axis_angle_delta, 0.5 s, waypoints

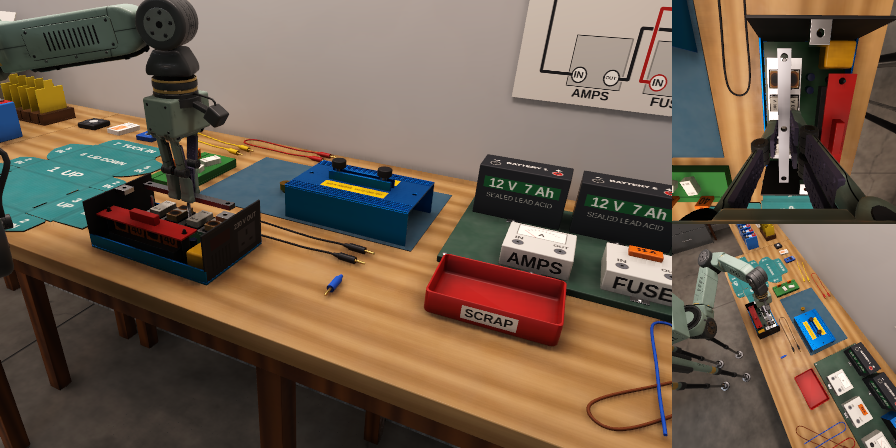R 571 -5 890, 0 0 -100, -100 0 0, 14. Base. Camera 9 -541 1209, 80 39 -45, 45 -89 3

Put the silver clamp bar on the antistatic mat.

position: 9.6 0.7 3.7; gripper: 0.0
base: 0.0 0.0 0.0
